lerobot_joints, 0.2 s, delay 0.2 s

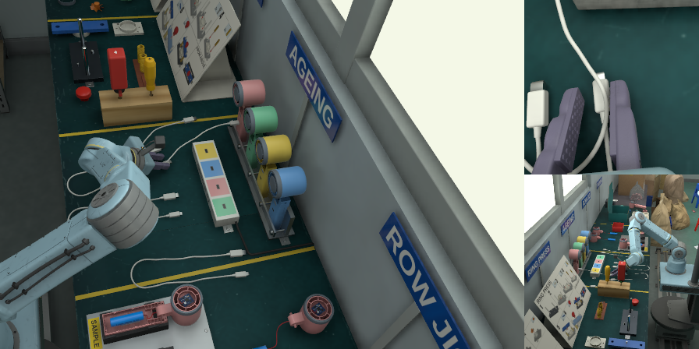R joints 3 53 68 120 77 -81 142, 527 339 14, 80 22 -55, 26 -97 -1, 23. Torso joints 344. Base. Camera 365 -483 1033, 31 56 -77, 94 -30 16
{"j1.pos": 3.0, "j2.pos": 52.7, "j3.pos": 67.8, "j4.pos": 120.3, "j5.pos": 77.0, "j6.pos": -81.5, "j7.pos": 142.3, "grip.pos": 32, "t1.pos": 343.6, "forward.pos": 0.0, "left.pos": 0.0, "turn_left.pos": 0.0}

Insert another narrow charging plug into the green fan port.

{"j1.pos": 3.0, "j2.pos": 52.8, "j3.pos": 67.7, "j4.pos": 120.4, "j5.pos": 76.9, "j6.pos": -81.5, "j7.pos": 142.4, "grip.pos": 0, "t1.pos": 343.6, "forward.pos": 0.0, "left.pos": 0.0, "turn_left.pos": 0.0}
